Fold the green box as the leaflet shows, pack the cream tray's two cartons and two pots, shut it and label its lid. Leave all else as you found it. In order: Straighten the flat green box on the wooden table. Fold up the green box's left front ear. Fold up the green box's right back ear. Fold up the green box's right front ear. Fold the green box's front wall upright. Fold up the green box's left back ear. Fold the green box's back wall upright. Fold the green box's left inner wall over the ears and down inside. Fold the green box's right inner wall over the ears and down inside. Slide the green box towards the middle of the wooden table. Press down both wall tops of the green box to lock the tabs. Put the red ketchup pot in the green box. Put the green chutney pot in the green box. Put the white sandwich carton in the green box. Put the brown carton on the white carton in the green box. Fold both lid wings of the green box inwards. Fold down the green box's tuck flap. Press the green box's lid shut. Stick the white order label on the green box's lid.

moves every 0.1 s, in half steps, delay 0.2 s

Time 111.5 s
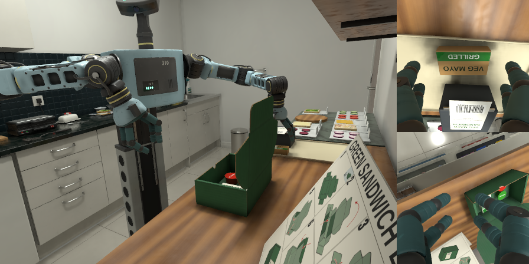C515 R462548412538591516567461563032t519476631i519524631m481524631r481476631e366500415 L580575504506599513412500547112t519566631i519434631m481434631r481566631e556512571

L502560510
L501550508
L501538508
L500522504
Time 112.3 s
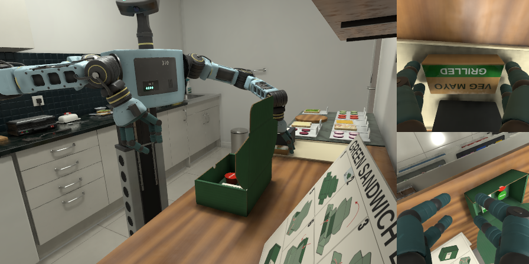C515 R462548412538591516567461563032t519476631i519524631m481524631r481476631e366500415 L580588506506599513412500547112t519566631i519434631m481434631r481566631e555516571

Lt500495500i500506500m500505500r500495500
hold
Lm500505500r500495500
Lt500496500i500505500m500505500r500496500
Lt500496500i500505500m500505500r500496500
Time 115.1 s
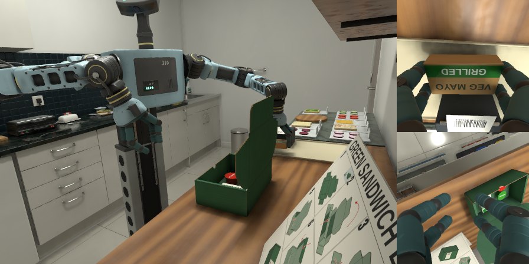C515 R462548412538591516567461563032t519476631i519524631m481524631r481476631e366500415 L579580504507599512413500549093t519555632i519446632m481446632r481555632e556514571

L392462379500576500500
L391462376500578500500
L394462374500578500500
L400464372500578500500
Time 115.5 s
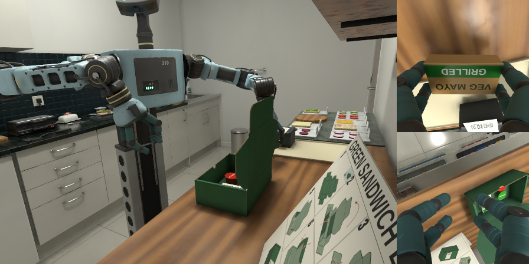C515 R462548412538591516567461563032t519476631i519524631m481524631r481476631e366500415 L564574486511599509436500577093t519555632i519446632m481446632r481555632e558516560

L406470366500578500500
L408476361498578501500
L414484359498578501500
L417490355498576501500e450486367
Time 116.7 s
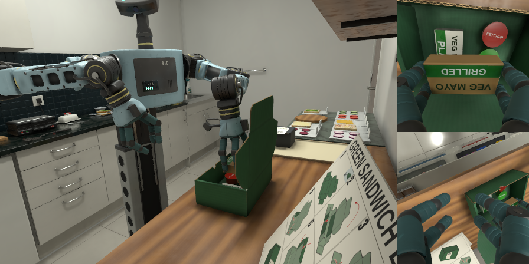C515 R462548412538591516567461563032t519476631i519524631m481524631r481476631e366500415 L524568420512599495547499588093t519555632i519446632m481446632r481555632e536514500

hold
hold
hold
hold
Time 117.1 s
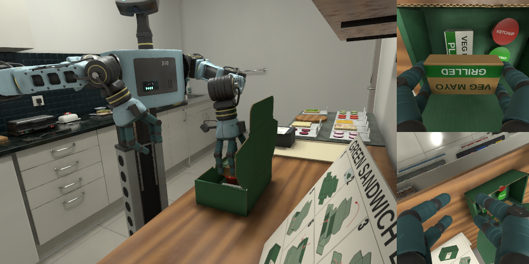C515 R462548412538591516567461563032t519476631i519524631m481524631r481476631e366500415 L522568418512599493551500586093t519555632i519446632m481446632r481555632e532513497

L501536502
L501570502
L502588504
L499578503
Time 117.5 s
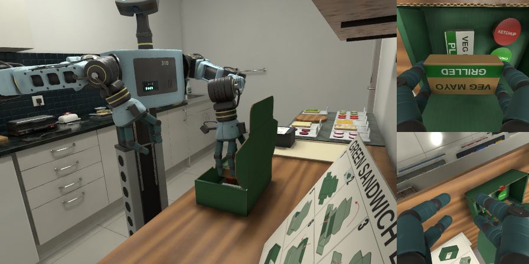C515 R462548412538591516567461563032t519476631i519524631m481524631r481476631e366500415 L522569417512599493551500586093t519555632i519446632m481446632r481555632e532514497

L500552504
hold
hold
hold
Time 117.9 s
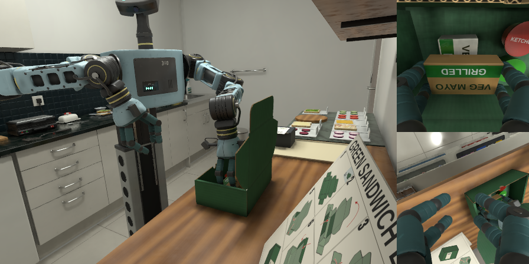C515 R462548412538591516567461563032t519476631i519524631m481524631r481476631e366500415 L522582417512599493551500586093t519555632i519446632m481446632r481555632e529519497

hold
L499498503
hold
L499496503t500496501i500506501m500505501r500494501
L499494503t500499500i500499500m500499500r500499500
L499486503t500502500i500498500m500498500r500502500
L500478504t500504500i500496500m500496500r500504500
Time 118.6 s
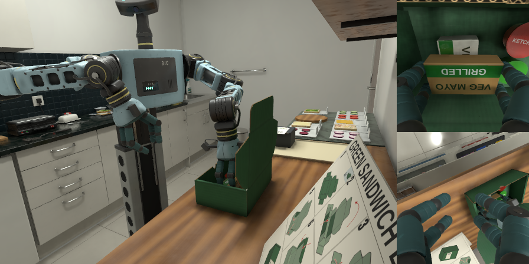C515 R462548412538591516567461563032t519476631i519524631m481524631r481476631e366500415 L522583417512599493551500586093t519555632i519446632m481446632r481555632e529520497

L502452504t500508500i500492500m500493500r500507500
L502416504t500508500i500492500m500493500r500507500e515460495
L501386502t500504500e517448495
L499372503e516440493
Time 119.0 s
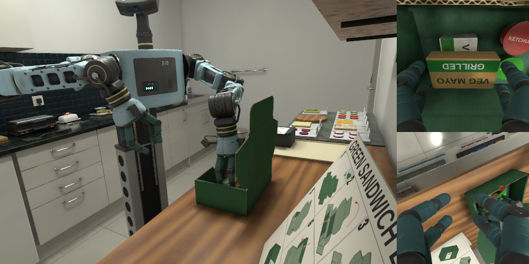C515 R462548412538591516567461563032t519476631i519524631m481524631r481476631e366500415 L522578417512599493551500586106t519562632i519439631m481440632r481561632e529519497

L499390503t500500499m500499500
L500430504m500499499
hold
L500488504
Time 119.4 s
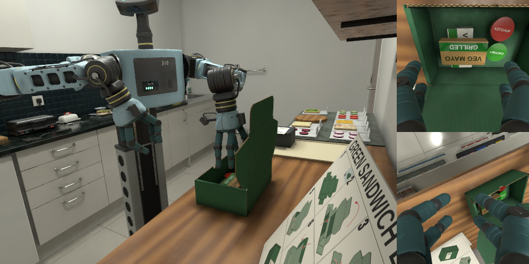C515 R462548412538591516567461563032t519476631i519524631m481524631r481476631e366500415 L522562417512599492551500586112t519564632i519435631m481436632r481565632e533510496

hold
hold
hold
hold
hold
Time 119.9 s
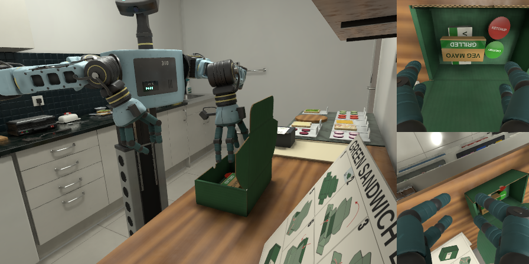C515 R462548412538591516567461563032t519476631i519524631m481524631r481476631e366500415 L522558417512599493551500586112t519565631i519435631m481435631r481565632e533509496

L502498505
hold
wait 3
B500499501
B500493507
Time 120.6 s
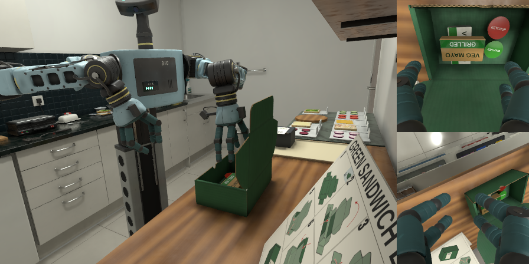C515 R462548412538591516567461563032t519476631i519524631m481524631r481476631e366500415 L522558418512599493551500586112t519565631i519435631m481435631r481565632e533509496

B499482519
L498500501 B498468533
B498457544
B499450551
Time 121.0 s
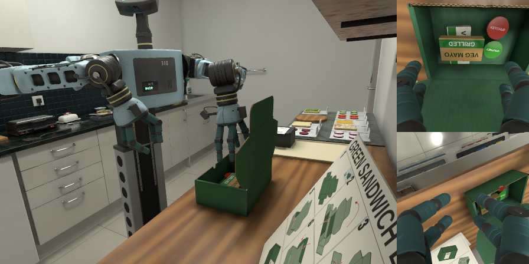C515 R463548411537591516566462564032t519476631i519524631m481524631r481476631e366500411 L523558418512599493549500587112t519565631i519435631m481435631r481565632e531509496

B499448554
B499449552
B498455547
B499464538
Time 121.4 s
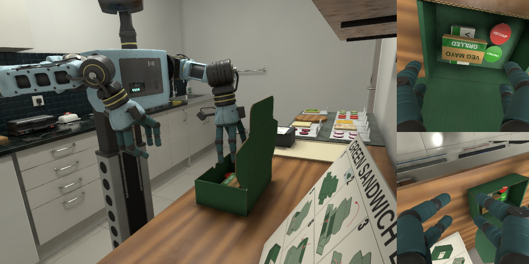C515 R463548402535591522556461573032t519476631i519524631m481524631r481476631e368500389 L522558417513599495537500593112t519565631i519435631m481435631r481565632e520509497

B499475526
B500488512
hold
hold
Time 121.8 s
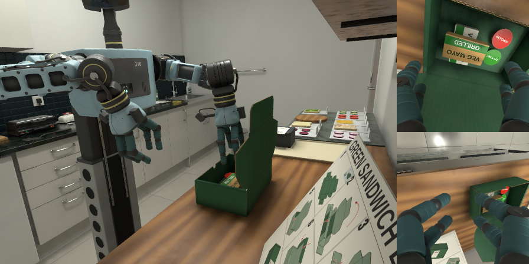C515 R465548395532591526548461579032t519476631i519524631m481524631r481476631e372501371 L522558416514599496526500597112t519565631i519435631m481435631r481565632e511509496

hold
hold
hold
hold
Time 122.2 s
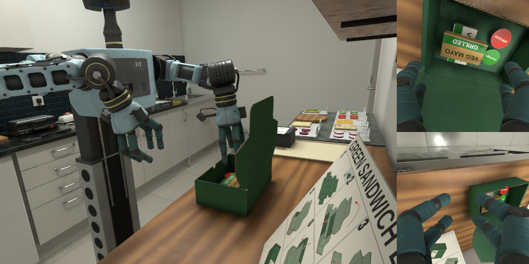C515 R466548396532591525547461579032t519476631i519524631m481524631r481476631e372500371 L523558417514599496525500597112t519565631i519435631m481435631r481565632e511509496

hold
hold
hold
hold
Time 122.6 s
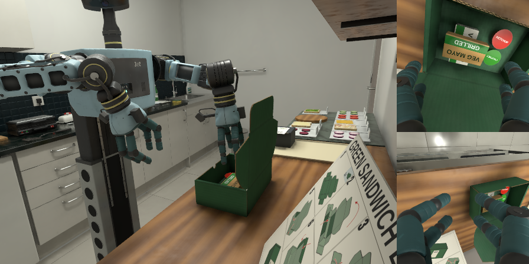C515 R465548394532591526547461579032t519476631i519524631m481524631r481476631e372500371 L522558416514599496525500597112t519565631i519435631m481435631r481565632e510509495

hold
R519494498496486500500t500498500i500502500m500502500r500498500 L509482526501518502500t500495500i500504500m500505500r500496500
R540488496492472501500 L522464549503534501500t500487500i500512500m500512500r500489500
R557484495488462503500 L533450571503548503500m500512500
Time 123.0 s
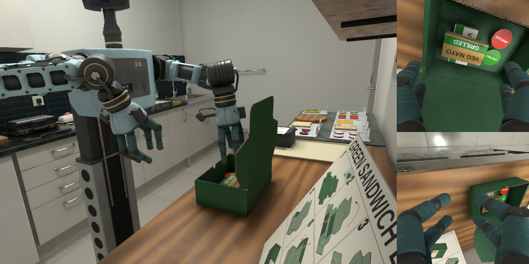C515 R465548395532591526547461579032t519476631i519524631m481524631r481476631e372500371 L522558417514599496525500597112t519565631i519435631m481435631r481565632e510509495

R566484495488458503500 L541444578503554503500t500488500i500511499m500511500r500490499
R565484493486456504500 L542444580504556505500t500488500i500510499m500511500r500490499
R562484492486456502500 L541444578504558505500t500488500i500511500m500512500r500490500
R562482492486454502500 L544446575506558504500t500488500i500512500m500511500r500489500
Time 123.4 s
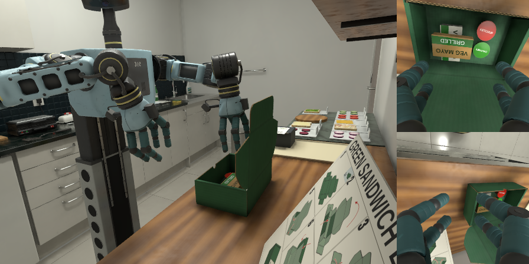C515 R472546394527593527534465587036t519474631i519526631m481526631r481474631e383507368 L526552425512599495545499589089t519552631i519447631m481447631r481554632e516507504

R562482492486456502500 L547450571506558504500t500488500i500512500m500511500r500488500
R562482492486456502500 L551454567506558504500t500488500i500512500m500512500r500489500
R562482492486456502500 L555460561504556505500t500489500i500512500m500512500r500489500
R562480492487456501500 L556464554503556503500t500495500i500511500m500511500r500488500
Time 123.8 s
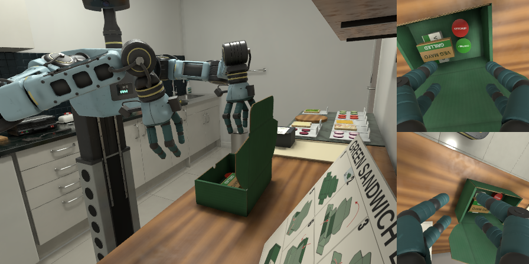C515 R482544392519595526512472595036t519474631i519526631m481526631r481474631e399512368 L533544436508599494570499571061t519537631i519459631m481460631r481542631e521504515

R562480492487456501500 L557470545503556503500t500497500i500505500m500505500r500495500
R562482492486456502500 L556476537505558502500i500505500m500504500r500494500
R560482491486456502500 L554482529505558502500t500497499i500504499m500504499r500496499
R560482491486456502500 L553486520505558502500t500493499i500509498m500509498r500491498
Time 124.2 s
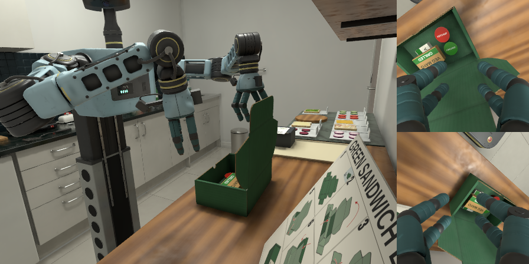C515 R492541390512597523489478597036t519474631i519526631m481526631r481474631e413512370 L542538445504600494588499547040t519527631i519471631m481472631r481530631e523502521

R560482491486456502500 L550492513503556503500t500499500i500501500m500501500r500498500
R560484491486456502500 L545496508503556503500t500502500
R559484494486454502500 L541500504503556503500
R559486494487456501500 L538500501505556502500t500502500
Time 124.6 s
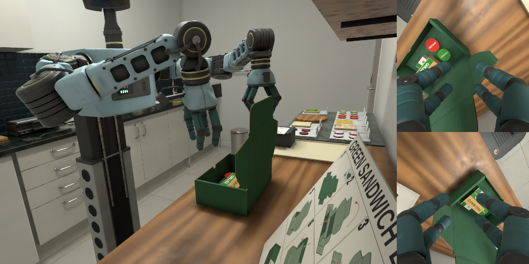C515 R502539388505598518466484593036t519474631i519526631m481526631r481474631e426508374 L550536448501600496599500517029t519523631i519477630m481477630r481524630e523499521

R559490494487456501500 L532502499505558502500
R558492492487456499500 L527504497503558501500
R556496493485456500500 L524504496503558501500
R557500495485454500500 L522504495503556501500
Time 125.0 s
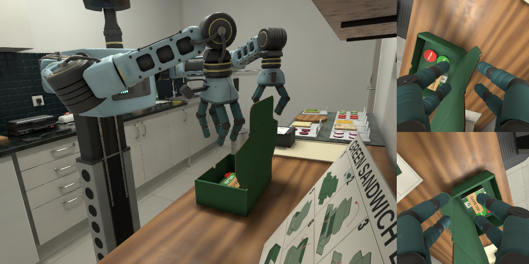C515 R511537387499599513444489582036t519474631i519526631m481526631r481474631e438503380 L557536448498600499599502487035t519526631i519474631m481475631r481526631e522497516

R553502496486458502500 L517504495503554503500
R538502496489468500500 L510502498503540501500
hold
hold
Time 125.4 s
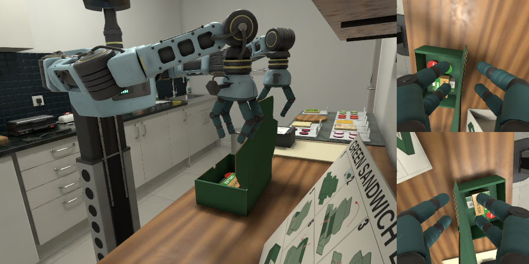C515 R520537386496600505426493567036t519474631i519526631m481526631r481474631e448498389 L561537447496600501590504457035t519526631i519474631m481475631r481526631e520495509

R498500501 L496498502
hold
hold
hold
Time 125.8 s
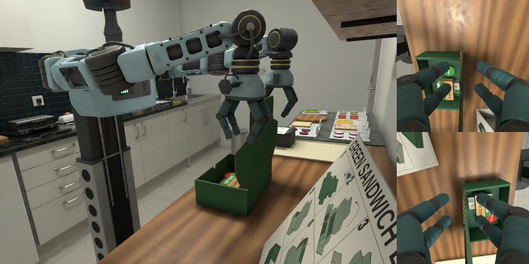C515 R523537385496600502421495561036t519474631i519526631m481526631r481474631e450497392 L562537447496600502586505448035t519526631i519474631m481475631r481526631e519494508

hold
L495500502
hold
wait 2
R493520505499498498500t500505500i500495500m500495500r500506500 L493520503499502498500t500496500i500505500m500505500r500495500
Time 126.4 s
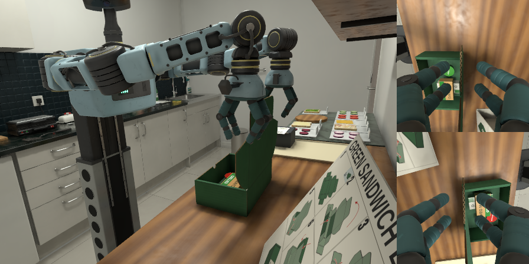C515 R523537385496600502421496561036t519474631i519526631m481526631r481474631e450497392 L562537447496600502586505448035t519526631i519474631m481475631r481526631e519494508

R492540506498496496500 L492540506499504498500e506518515
R491554504t500505500i500495500m500495500r500506500 L492554506t500496500i500505500m500505500r500495500
R493554503t500505500i500495500m500495500r500506500 L493554505t500496500i500505500m500505500r500495500
R495540502t500505500i500495500m500495500r500506500 L495540502t500496500i500505500m500505500r500495500
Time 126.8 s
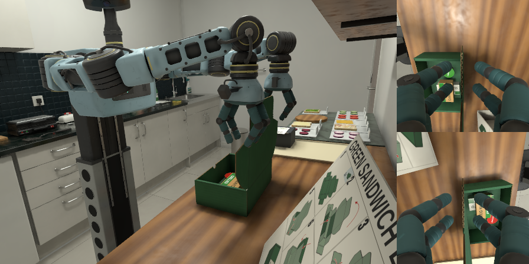C515 R523540386497600502420497560028t519478631i519522631m481522631r481479631e449498391 L561540447497600502585504447028t519523631i519478631m481478631r481522631e520496509

Rt500505500i500495500m500495500r500506500 Lt500496500i500505500m500505500r500495500
Rt500505500i500495500m500495500r500506500 Lt500496500i500505500m500505500r500495500
Rt500505500i500495500m500495500r500506500 Lt500496500i500505500m500505500r500495500
Rt500505500i500495500m500495500r500506500 Lt500496500i500505500m500505500r500495500
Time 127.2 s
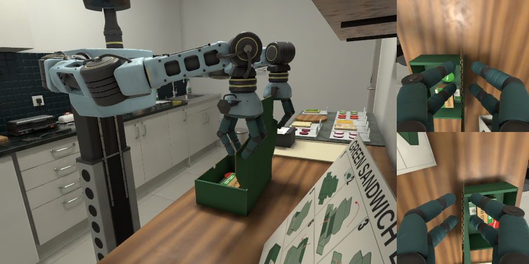C515 R523547386498600502420497560017t519484631i519517631m481517631r481485631e448502390 L561547447497600502585504447018t519518631i519483631m481484631r481517631e520499510

Rt500505500i500495500m500495500r500506500 Lt500496500i500505500m500505500r500495500
Rt500505500i500495500m500495500r500506500 L497498503t500496500i500505500m500505500r500495500
R496498502500502500500t500505500i500495500m500495500r500505500 L497498503499498498500t500496500i500505500m500505500r500495500
R492498506500512500500t500505500i500495500m500495500r500501499 L492498506499486498500t500496500i500505500m500506500r500495500
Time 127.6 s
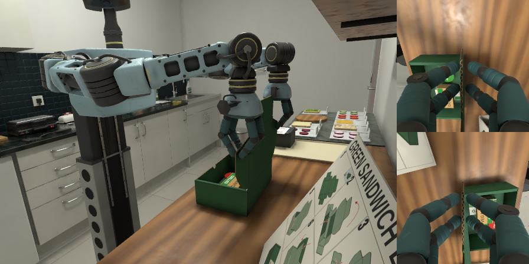C515 R523547386498600502420497560006t519490631i519512631m481511631r481491632e448503390 L561547447497600502585504447008t519513631i519489631m481489631r481511631e520499511

R487498510499528498500t500501500i500499500m500499500r500503499 L486498508499470498500t500496501i500505500m500501500r500495500
R483498516497550499500t500509495i500485492m500485492r500518491e485504487 L479498512498446496500t500496501i500504500r500499500
R478500520497570497500t500518488i500472482m500472482r500531480 L473498512498426496500t500496498i500508497m500510496r500491496
R479500527497586497500t500524484i500465474m500464473r500536472 L465500511498408496500t500487492i500522487m500526486r500478487
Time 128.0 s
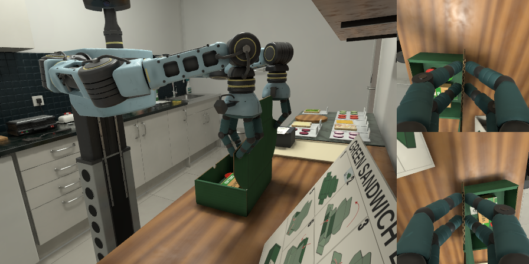C515 R522547386498600501425498566000t519492632i519509632m481509632r481493632e447503389 L560547448498600501589503455001t519509632i519493632m481491632r481508632e521500512

R477500532498596496500i500467475r500535473 L460500509498396496500t500478486i500532476m500536475r500467476
R481498537498602496500i500467476r500534474 L456500504498390496500t500476484i500533474m500537471r500465473e505510526
R484498538498604495500 L455500498496386495500t500476485i500532475m500536472
R489500540499604494500 L457500493497388497500i500531476
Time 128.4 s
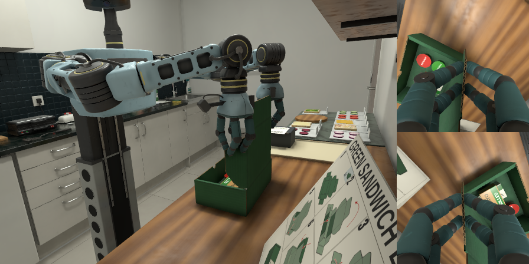C515 R519547390500600500461500592000t519494630i519507630m481508631r481495631e443505386 L555547449500600500600500501000t519509630i519496630m481493631r481506631e523502518

R493500538499602494500 L460500489495390498500t500477486
R498500536501594493500 L465500485495400498500
R501500532501584493500 L469500485493412499500
R498502529500568489500 L471502489491428495500
